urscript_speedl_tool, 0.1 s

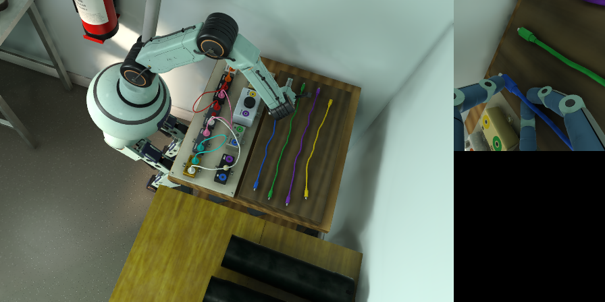R 333 1351 896, 23 70 67, -23 71 -66, 21, tips 0 -41 146, 7 1 145, -7 2 146. Base. Camera 2196, 7 90 43, 100 -8 0

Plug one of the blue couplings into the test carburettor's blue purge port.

speedl(in_tool([0.003, -0.001, -0.010, 0.42, -0.01, 0.02]), a=5)
rq_move(217)
set_thumb([0.000, 0.015, 0.003])
set_index([0.000, 0.000, 0.000])
set_middle([0.000, 0.000, 0.000])
set_base([0.000, 0.000, 0.00])
